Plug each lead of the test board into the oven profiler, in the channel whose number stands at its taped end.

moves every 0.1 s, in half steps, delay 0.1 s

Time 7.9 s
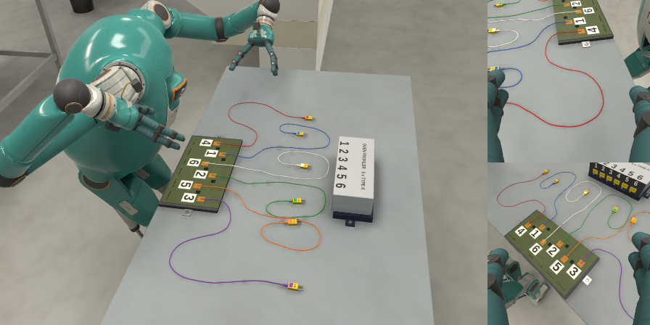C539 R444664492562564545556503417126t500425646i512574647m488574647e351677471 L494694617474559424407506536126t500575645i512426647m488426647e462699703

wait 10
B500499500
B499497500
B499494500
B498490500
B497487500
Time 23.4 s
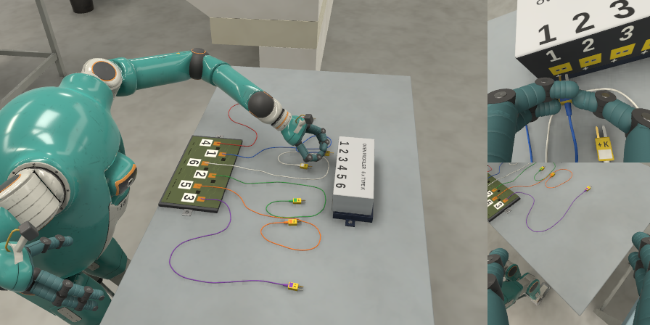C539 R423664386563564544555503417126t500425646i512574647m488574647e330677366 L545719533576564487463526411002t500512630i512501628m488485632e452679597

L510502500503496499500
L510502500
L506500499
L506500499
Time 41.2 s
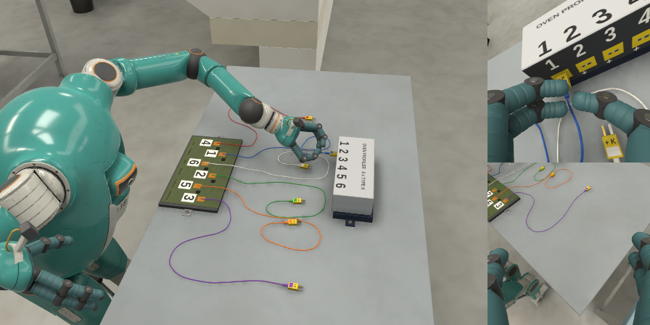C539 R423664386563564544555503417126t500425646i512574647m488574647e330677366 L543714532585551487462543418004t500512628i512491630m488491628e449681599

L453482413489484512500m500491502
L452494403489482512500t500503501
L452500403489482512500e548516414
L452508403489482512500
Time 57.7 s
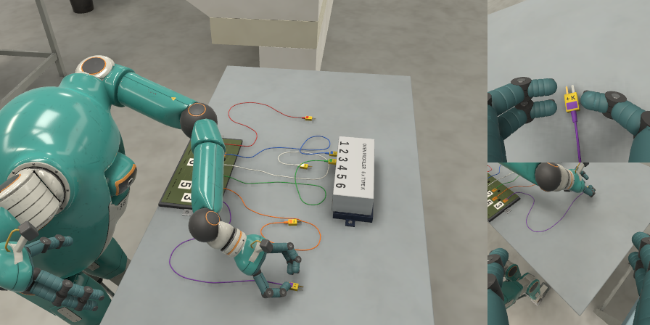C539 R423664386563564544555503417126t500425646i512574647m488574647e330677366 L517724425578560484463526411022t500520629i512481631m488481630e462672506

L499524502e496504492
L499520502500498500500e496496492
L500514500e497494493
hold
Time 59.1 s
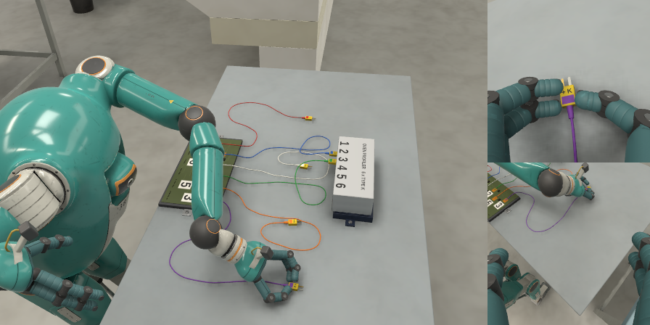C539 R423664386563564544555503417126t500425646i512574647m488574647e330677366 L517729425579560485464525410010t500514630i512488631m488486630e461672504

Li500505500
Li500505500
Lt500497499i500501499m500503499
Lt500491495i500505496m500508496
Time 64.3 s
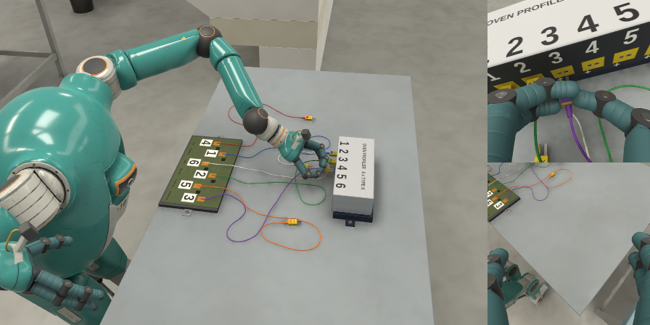C539 R423664386563564544555503417126t500425646i512574647m488574647e330677366 L544719516579560486465524410001t500512631i512501627m488485633e463655583

L508498496
L507500497
L506500499
L504500501
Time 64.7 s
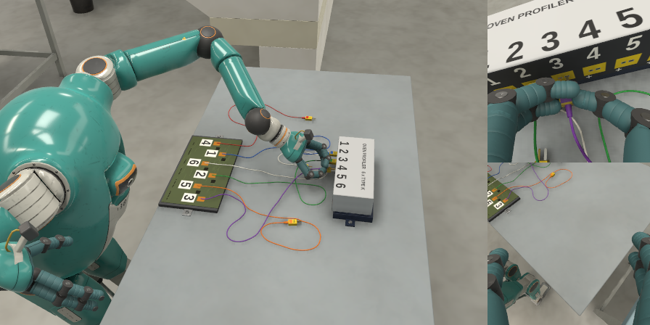C539 R423664386563564544555503417126t500425646i512574647m488574647e330677366 L545719515578561488466525409001t500512631i512501627m488485633e464654581

L504500501
L506498499
Li500500499m500515492
Lt500489492i500502498m500516491
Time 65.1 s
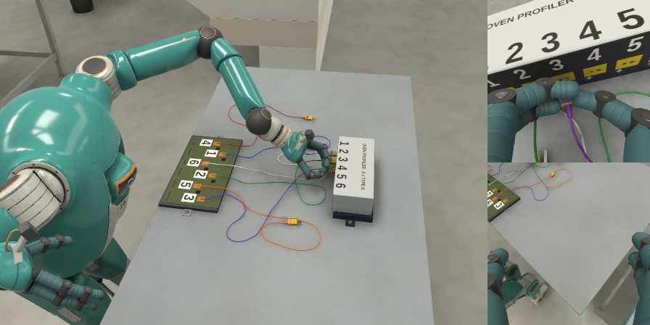C539 R423664386563564544555503417126t500425646i512574647m488574647e330677366 L546719515578561487466525409001t500512631i512501627m488485633e464655581

L504500501t500487491i500503498m500517490
Lt500485489i500504497m500519489
Lt500484489i500505497m500520488
Lt500483487i500506496m500521487
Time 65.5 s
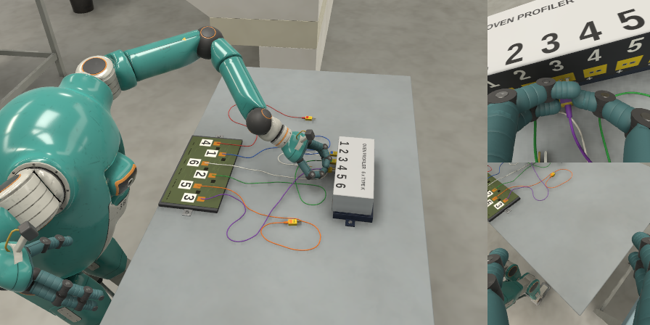C539 R423664386563564544555503417126t500425646i512574647m488574647e330677366 L546719515578561487466525409001t500511631i512502627m488485633e464655581

hold
hold
Lm500522487
hold
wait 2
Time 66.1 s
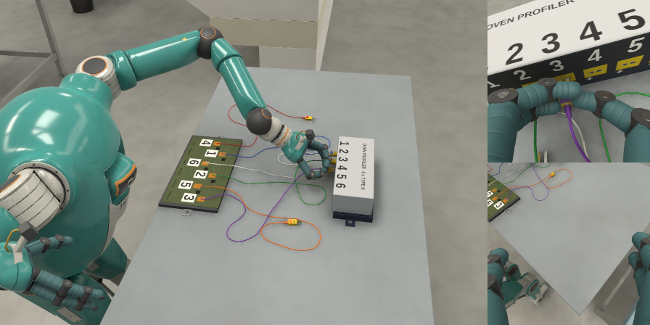C539 R423664386563564544555503417126t500425646i512574647m488574647e330677366 L546719515578561487466525409000t500511631i512503626m488485633e464655581

L506498499
L508498498
L508498498
L508498498
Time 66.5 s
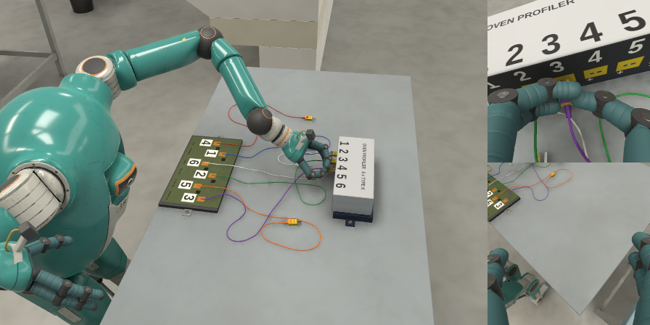C539 R423664386563564544555503417126t500425646i512574647m488574647e330677366 L546719515578561488466525409000t500511630i512503626m488485633e464655580

L508500498
hold
hold
hold
hold
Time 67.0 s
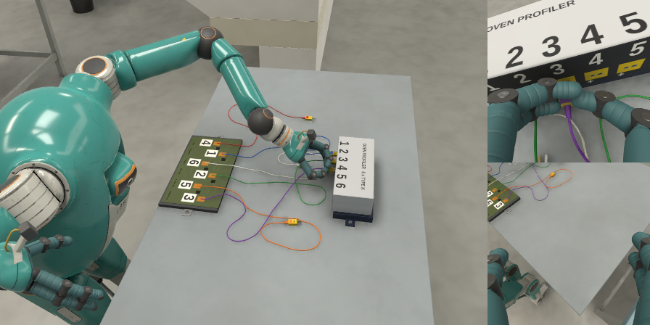C539 R423664386563564544555503417126t500425646i512574647m488574647e330677366 L547719515578561488466525409000t500511630i512503626m488485633e464655580

hold
L506500499499500497500t500486491i500504497m500518489
L503500499501500496500t500495497i500501499m500508497
L500498500500500493500t500501500i500499500m500499500
L500500500500500493500t500502500i500498500m500498500
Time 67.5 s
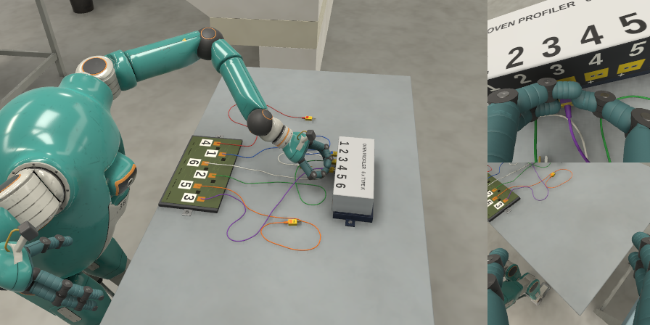C539 R423664386563564544555503417126t500425646i512574647m488574647e330677366 L547719515579560488467525409000t500511630i512503626m488485633e464655580

L500500500499500494500t500503500i500497500m500496500
L498500499499502494500t500505500i500496500m500495500
L494502501504504493500t500507500i500484502m500494499
L492506502510508492500t500505499i500484503m500498498
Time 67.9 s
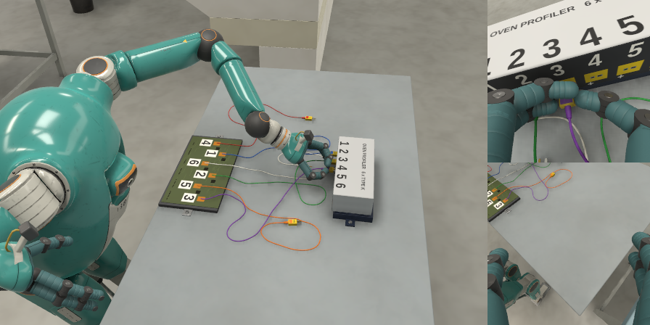C539 R423664386563564544555503417126t500425646i512574647m488574647e330677366 L547719515582555487467527409008t500515631i512499627m488481633e464657581

L491508503516512491500t500502499i500486503m500502498
L489506505518514491500
L488506504517512490500i500496502
L489506502513510492500i500498501m500502500
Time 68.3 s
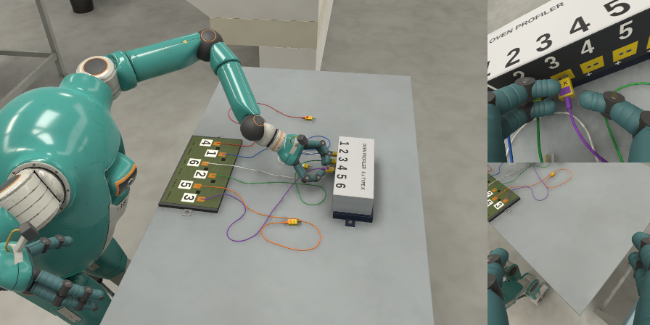C539 R423664386563564544555503417126t500425646i512574647m488574647e330677366 L545720516585552486462540416019t500519630i512484630m488481631e463657583

hold
L498500499503502499500m500501500
hold
hold
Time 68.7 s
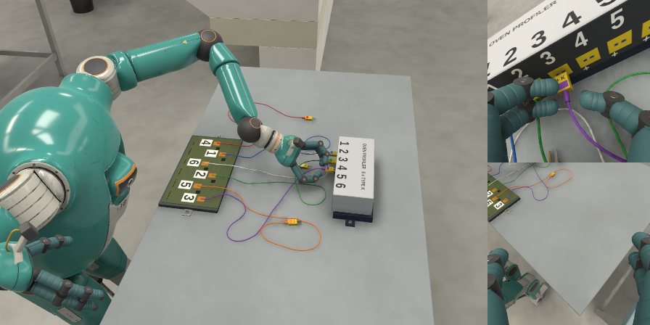C539 R423664386563564544555503417126t500425646i512574647m488574647e330677366 L544721516585550486460544420019t500519630i512483630m488483631e463658583

L503500499t500495500i500505500m500505500
L506500502
Lm500505500
L503500499t500496500i500504500m500505500
